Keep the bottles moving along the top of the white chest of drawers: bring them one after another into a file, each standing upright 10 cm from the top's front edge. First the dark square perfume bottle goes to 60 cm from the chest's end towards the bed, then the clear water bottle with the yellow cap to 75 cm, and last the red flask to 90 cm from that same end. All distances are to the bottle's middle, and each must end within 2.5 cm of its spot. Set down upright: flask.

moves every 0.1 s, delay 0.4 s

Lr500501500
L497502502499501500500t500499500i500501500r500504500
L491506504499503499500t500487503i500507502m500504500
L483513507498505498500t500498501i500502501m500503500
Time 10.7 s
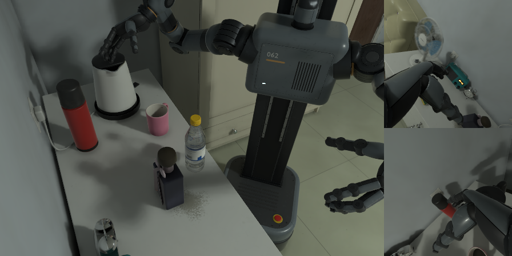C545 R445621457486549414411532532096t517487622i529606624m506607625r482607621e491658543 L566613337414541531521474594096t517513622i529394624m506393625r482393621e666645387

L475519510496507498500t500500501i500501500m500503500
L468523513495509498500i500499500
L464526515495510498500
L462527516494510497500t500501500
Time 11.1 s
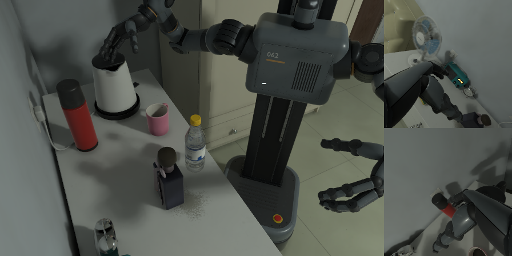C545 R445621457486549414411532532096t517487622i529606624m506607625r482607621e491658543 L563615338416543533524475594093t517506624i529398625m506395625r482397621e665646387

L462528517494511497500
L462528517494511498500
L462528516494511498500e473512499
L462528516494511498500
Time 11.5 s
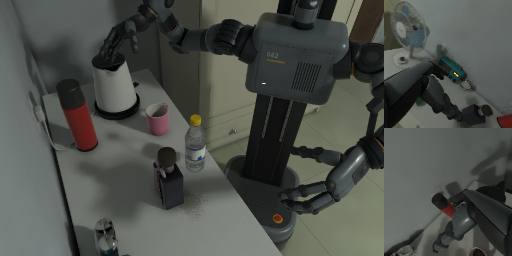C545 R445621457486549414411532532096t517487622i529606624m506607625r482607621e491658543 L549626344422548541536481591096t517509623i529397625m506397625r482397621e658650386

L461528517494511498500
L462528517494511499500
L462528517494511499500
L462528516493511499500
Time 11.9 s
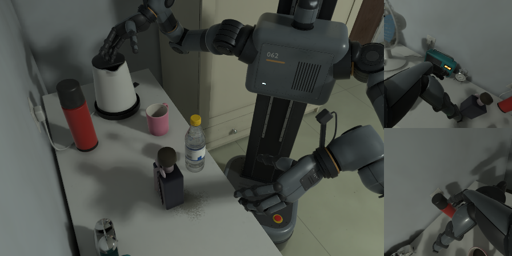C545 R445621457486549414411532532096t517487622i529606624m506607625r482607621e491658543 L534637351431554548549487586096t517510623i529397625m506397625r482397621e647654384

L462528516493512499500
L464526516494511499500
L467524515495509499500
L474518512496507500500
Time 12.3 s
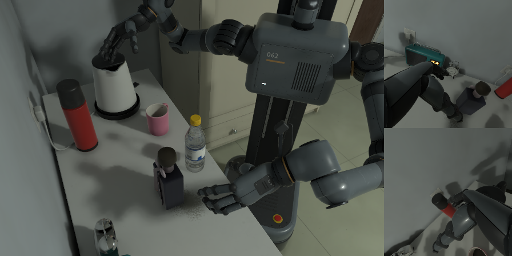C545 R445621457486549414411532532096t517487622i529606624m506607625r482607621e490658543 L515651359443561554565494576096t517509623i529397625m506397625r482397621e635657385

L482514508497505500500
L491507504498503500500
L497502501
hold
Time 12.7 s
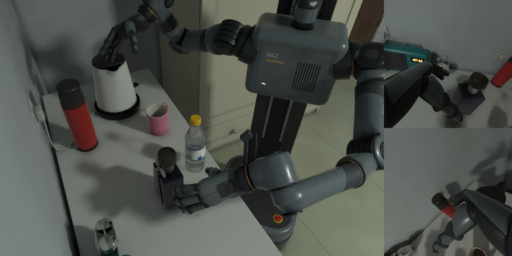C545 R445621457486549414411532532096t517487622i529606624m506607625r482607621e490658543 L500663365453567557576498565096t517509623i529397625m506397625r482397621e621657387

hold
L497503505
L493507511
L488512518
L485514522500499500500e496504504
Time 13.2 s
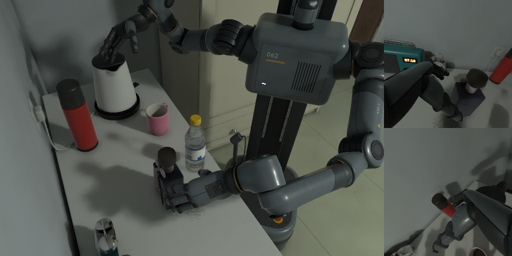C545 R445621457486549414411532532096t517487622i529606624m506607625r482607621e490658543 L497665367455568558579500561096t517509623i529397625m506397625r482397621e615657388

L485514522e496502503
L488512519e497499501
L491509514e498497499
L494506509e499497499
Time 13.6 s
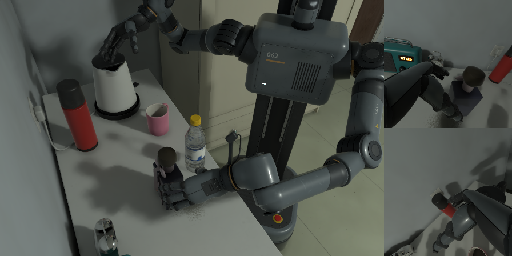C545 R445621457486549414411532532096t517487622i529606624m506607625r482607621e490658543 L494668371455568558579500562096t517509623i529397625m506397625r482397621e614659389

L497503505
hold
hold
hold
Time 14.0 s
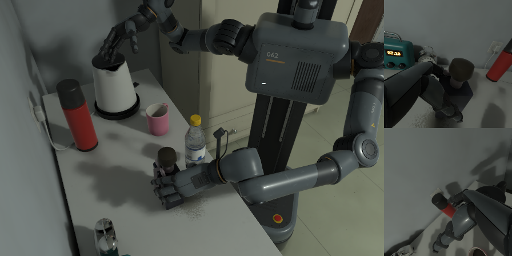C545 R445621457486549414411532532096t517487622i529606624m506607625r482607621e491658543 L488674379455568557578500562096t517509623i529397625m506397625r482397621e613658389

Lt500495501m500505500r500505500
hold
Lt500494500m500505500r500505500
Lt500496500m500505500r500505500
Lt500497500m500505500r500505500
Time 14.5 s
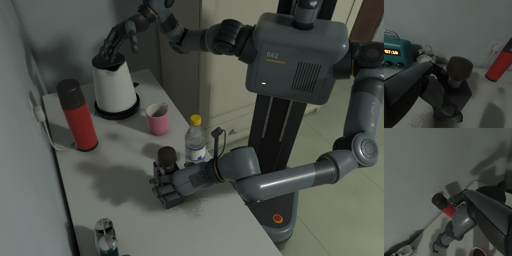C545 R445621457486549414411532532096t517487622i529606624m506607625r482607621e491658543 L487675381455568557578500562096t517509623i529397625m506397625r482397621e612658389

Lt500496500m500505500r500505500
Lt500496500m500505500r500505500
Lt500496500m500505500r500499500
Lt500496500m500505500r500499500
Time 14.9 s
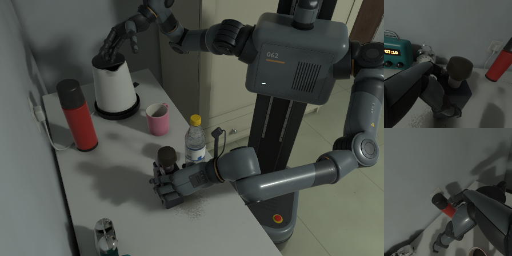C545 R445621457486549414411532532096t517487622i529606624m506607625r482607621e491658543 L487675381455568557578500562085t517502624i529397625m506404625r483404621e612658389

Lt500496500m500505500
Lt500496500m500501500
Lt500497500m500499500
Lt500497500
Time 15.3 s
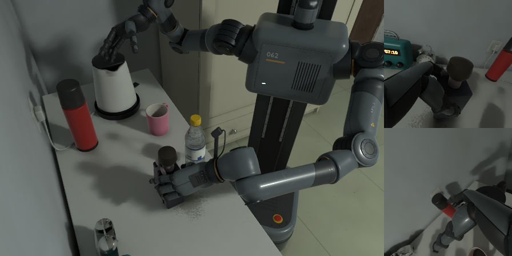C545 R445621457486549414411532532096t517487622i529606624m506607625r482607621e491658543 L487675381455568557578500562078t517498624i529397625m506410625r483407621e612658389

Lt500497500
Lt500497500
Lt500497500
Lt499497500
hold
Lt500498500
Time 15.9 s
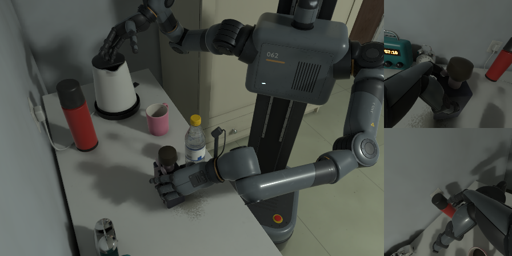C545 R445621457486549414411532532096t517487622i529606624m506607625r482607621e491658543 L487675381455568557578500562071t517491624i529397625m506411625r483406621e612658389

Lt500498500
hold
Lt500498500i500503501m500502500r500501500
Lt501485498i499510502m500505499r500503500
Lt502470494i499518504m500510499r500505500
Lt503461489i498522502m500513498r500507500
Li499517502r500507500
L501497499t504460487i499519500m500515498r500506500
L503491498500499500500t504458487i499517500r500505500
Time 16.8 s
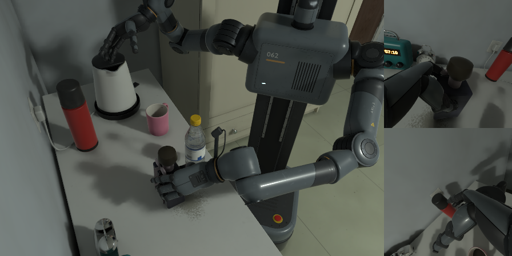C545 R445621457486549414411532532096t517487622i529606624m506607625r482607621e491658543 L487675381455568557578500562061t517485624i528404626m506411624r483408621e612658389

L509484493500498501500i499514499r500506500
L519480485500497501500t505461487i500509500m500516498r500506500
L529480477500495500500
L536484471500494500500
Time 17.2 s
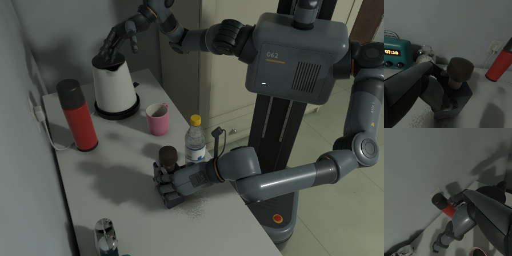C545 R445621457486549414411532532096t517487622i529606624m506607625r482607621e491658543 L487674380455568557578500562058t516486624i527409628m506414624r484411621e612658389

L539490468500494500500
L540495467500494500500t503463488i500511500m500517497
L540499467500494500500
L540501467500493500500
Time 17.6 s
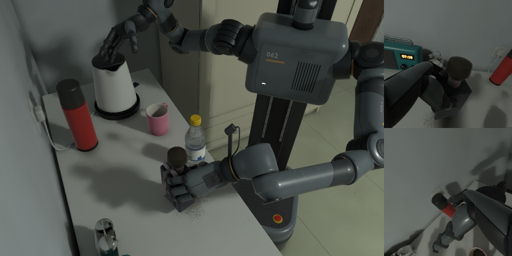C545 R445621457487549414411532532096t517487622i529606624m506607625r482607621e491658543 L497667373451568554574500567054t517483624i527412627m506412625r484411621e620655386

L538503469500493500500
L534505472500494500500
L528507478500496500500
L520505484500497501500
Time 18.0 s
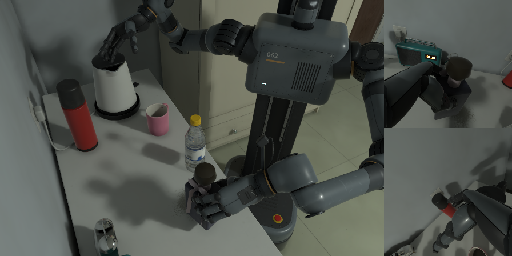C545 R445621457487549414411532532096t517487622i529606624m506607625r482607621e491658543 L514665358446569549567500574054t517483624i527412627m506412624r484411621e635656384

L511503491500498500500
L504501497
L501499500500499500500
Li500511501
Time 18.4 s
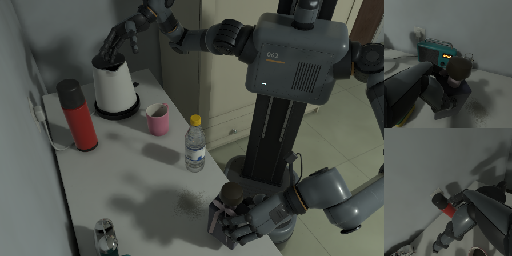C545 R445621457487549414411532532096t517487622i529606624m506607625r482607621e491658543 L528668347442569544561500580054t517483624i527412627m506412624r484411621e646657385

Li500510501
L500501500i500511501
L501506500i500511500r500506500
L501509500i500511500r500506500e499508504
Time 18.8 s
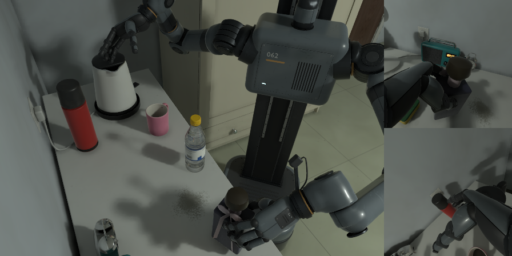C545 R445621457486549414411532532096t517487622i529606624m506607625r482607621e491658543 L530669345441569543559500581054t517483624i527412627m506412624r484411621e648657386

L501509501i501511500r500506500
L500508501i501510500r500506500
L500506500i501510500r500506500
L501503500t503463488i501510501r500506500
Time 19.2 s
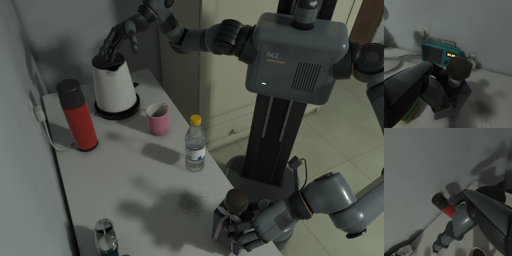C545 R445621457486549414411532532096t517487622i529606624m506607625r482607621e491658543 L530671345441569543559500581054t517483624i527412627m506412624r484411621e648658386

L501501500i501510501r500506500
L501501500i501511500r500506500
Li501511500r500506500
Li501510500r500506500
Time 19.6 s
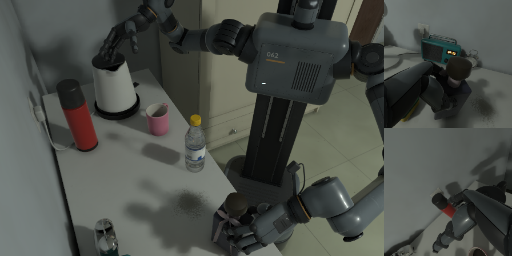C545 R445621457486549414411532532096t517487622i529606624m506607625r482607621e491658543 L530674345441568543559500581054t517483624i527412627m506412624r484411621e648660388

Lt501480496i501505500m500509499r500503500
Lt499500500i500500501m500501500r500501500
Lt500501500i500499500m500499500r500499500
Lt500501500i500499501m500499500r500498500
L500500500t500501499i500498500m500498500r500497500
L500500500t500501499i500498500m500497500r500497500
Lt500510499i501491498m500492500r499492500
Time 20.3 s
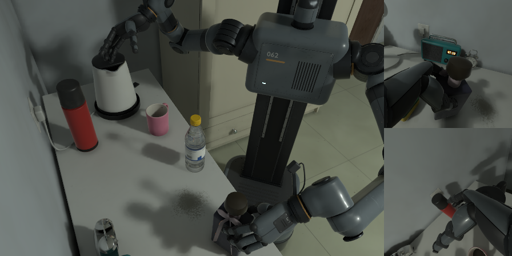C545 R445621457486549414411532532096t517487622i529606624m506607625r482607621e491658543 L530674346441569543559500581057t517485624i527411627m506412624r484411621e648661388

L501499500t499515500i501486497m500495500r500495500
L504496497t499516500m500492500r499492500
L510491492t500514500m500489500r499490500
L517483487500498500500t500509500
L522476485501496501500m500496500r500496500
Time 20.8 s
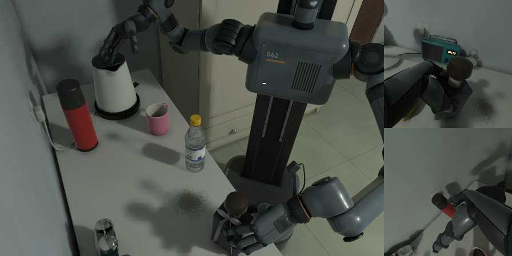C545 R445621457486549414411532532096t517487622i529606624m506607625r482607621e491658543 L530675345441569543559500581066t517489623i528406627m506407624r483406621e648661388

L526474491501495501500m500501500r500501500
L529477500501494501500m500502500r500503500
L530482515501493502500m500502500
L528488528501492502500
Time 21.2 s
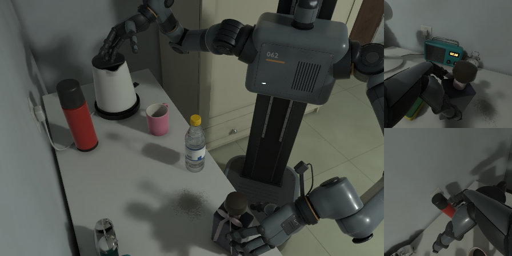C545 R445621457486549414411532532096t517487622i529606624m506607625r482607621e491658543 L534671342441568542558500582096t517508623i529396624m506395625r482394621e650659387

L521494540501493502500
L512499548501494502500
L500502550501496501500
L490504550501497501500i500499500e506501505
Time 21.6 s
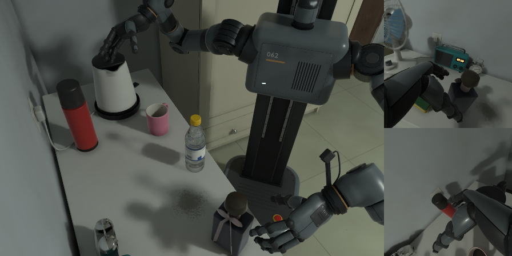C545 R445621457487549414411532532096t517487622i529606624m506607625r482607621e491658543 L546661342435567537550500587096t516509623i529396624m506396625r482396621e662655389

L481505548i500501500e494507499
L476505545e484510494
L472504543501500500500
L470505542
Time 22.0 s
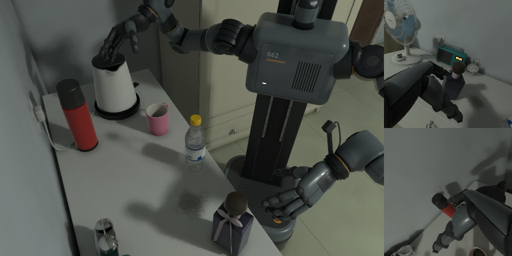C545 R445621457487549414411532532096t517487622i529606624m506607625r482607621e491658543 L551660362430565531541501591096t516509623i529396624m506397625r482397621e676653396

L468505540500501500500
L467505539500501501500
L469506535
L472505532500501500500
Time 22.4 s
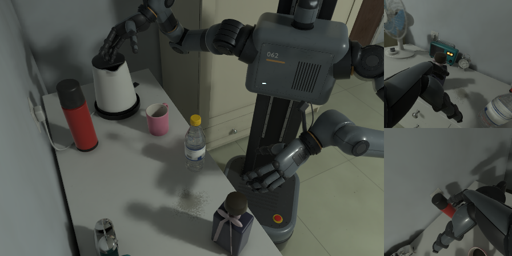C545 R445621457486549414411532532096t517487622i529606624m506607625r482607621e491658543 L541662382429564530539500592096t516509623i529397624m506397625r482397621e671657394

L478504524
L486503516500501500500e480508501
L493501509
hold
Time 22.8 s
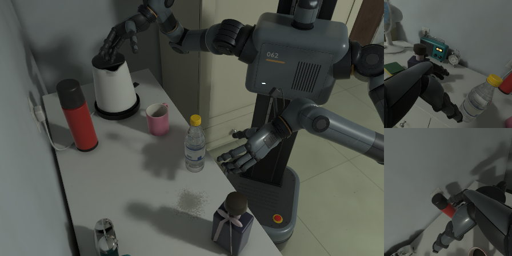C545 R445621457486549414411532532096t517487622i529606624m506607625r482607621e491658543 L527664398429563531540500592096t516509623i529397624m506397625r482397621e654663390

hold
hold
L495503502
L488507505
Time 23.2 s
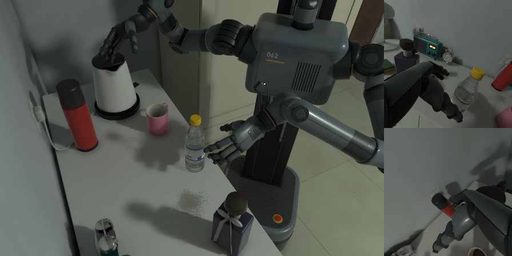C545 R445621457486549414411532532096t517487622i529606624m506607625r482607621e490658543 L520666406429563532541500591096t516509623i529397624m506397625r482397621e645666390

L480512510
L475515513
L475515513
L478513511
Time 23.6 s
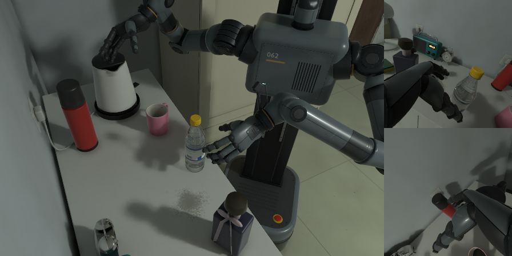C545 R445621457486549414411532532096t517487622i529606624m506607625r482607621e490658543 L518667407429563532541500591096t516509623i529397624m506397625r482397621e644666390

L484509508
L490506505
L496503503
L499501501
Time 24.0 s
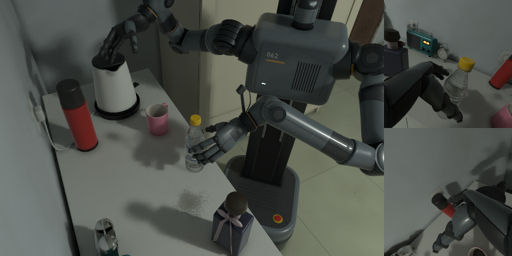C545 R445621457486549414411532532096t517487622i529606624m506607625r482607621e490658543 L508673412429563532541500591096t516509623i529397624m506397625r482397621e634669391

hold
hold
Lt500494500i499507500m500505500r500505500
hold
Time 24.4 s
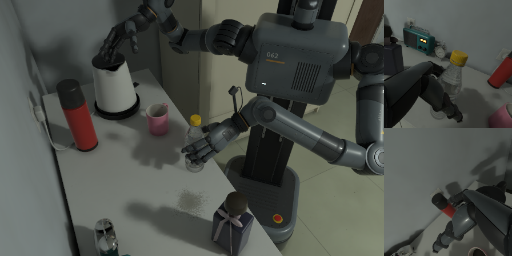C545 R445621457486549414411532532096t517487622i529606624m506607625r482607621e490658543 L504675414429563532541500591096t516509623i529397624m506397625r482397621e629670393

Lt500494500i499506500m500505500r500505500
Lt500495500i499506500m500505500r500505500
Lt500494500i499506500m500505500r500505500
Lt500494500i499506500m500505500r500505500
Lt500494500i499506500m500505500r500505500
Lt500494500i499506500m500505500r500505500
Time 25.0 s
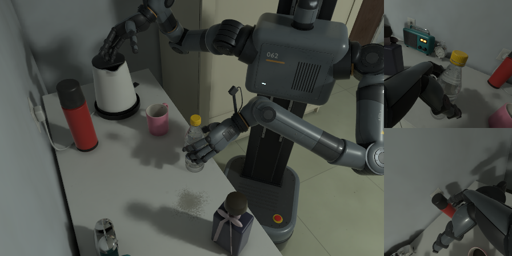C545 R445621457486549414411532532096t517487622i529606624m506607625r482607621e490658543 L504675414429563532541500591083t517503623i528405624m506402624r483402621e629670393

Lt500494500i500501500m500505500r500505500
Lt500495500m500505500r500505500
Lt500495500m500505500r500505500
Lt500496500m500499500r500505500
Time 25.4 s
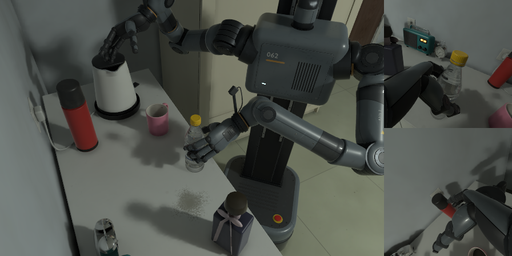C545 R445621457486549414411532532096t517487622i529606624m506607625r482607621e490658543 L504675414429563532541500591070t517496623i527412625m506408624r483408621e629670393

Lt500496500m500499500r500505500
Lt500501500i500501500m500501500
Lt500494500i500505500m500503500r500501500
Lt501486499i499509500m500505500r500502500
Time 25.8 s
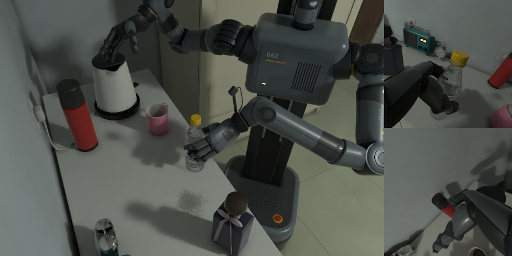C545 R445621457486549414411532532096t517487622i529606624m506607625r482607621e490658543 L504675414429563532541500591060t517490623i527413625m506413625r484414621e629670393

Lt501481498i499510500m500506499r500503500
hold
L501496499t501481497i499510499m500507499e500501502
L501489497501499500500r500503500
L502484494501496500500
